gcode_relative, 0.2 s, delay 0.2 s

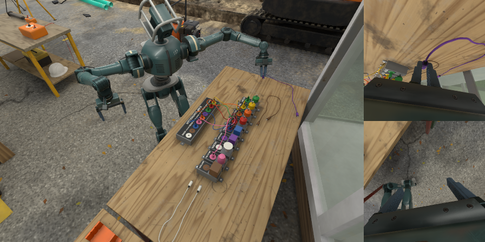R 399 -443 234, 0 0 -100, 0 -100 0, 110. L 368 657 100, 52 -21 -83, 47 88 6, 13. Base. Camera 1248 -400 988, -62 26 -74, 43 90 -4

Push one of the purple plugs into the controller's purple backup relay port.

T2 G91 G1 X0.0 Y0.0 Z0.0 A0.0 B0.0 C0.0 S0.5
M100 (base) 12.4 -26.7 3.9
